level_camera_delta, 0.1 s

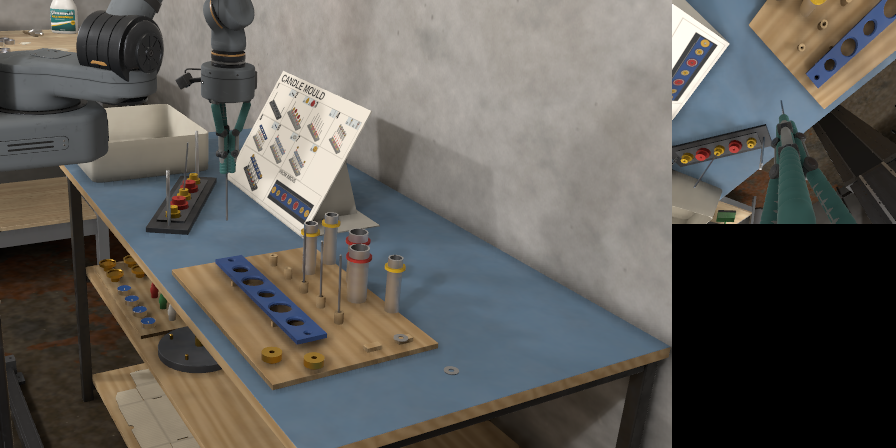R -186 515 1589, -1 100 0, 46 0 -89, 2. Base. Camera 693, 2 37 93, 100 -5 0

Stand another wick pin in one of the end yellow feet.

R463495540501500501498
